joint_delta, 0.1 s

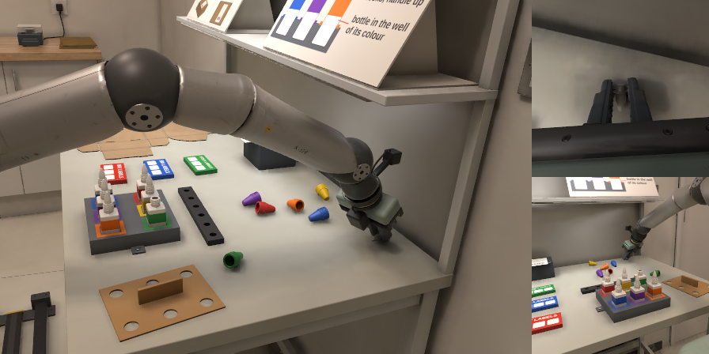R joints 23 64 33 62 -21 28 -19, 832 -48 16, 56 19 -81, 33 -95 0, 16. Torso joints 468. Base. Camera 292 -695 465, 37 84 -39, 92 -38 5

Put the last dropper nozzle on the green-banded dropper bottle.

R502493501505501502501492
